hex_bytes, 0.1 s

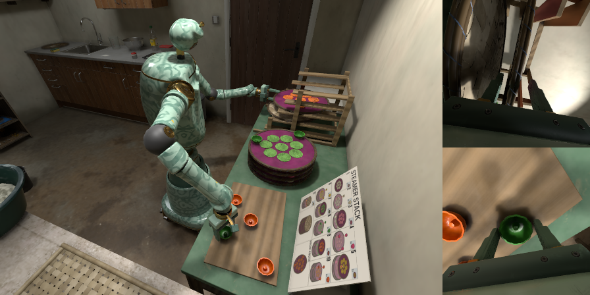R -14 803 459, 3 100 -5, -75 -1 -67, 67. L 371 650 1380, 88 0 -48, 0 -100 -1, 50. Base. Camera 837, -2 62 78, 100 4 0

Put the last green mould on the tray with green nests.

8008008008008008009A6800800800800800800E9B800800800
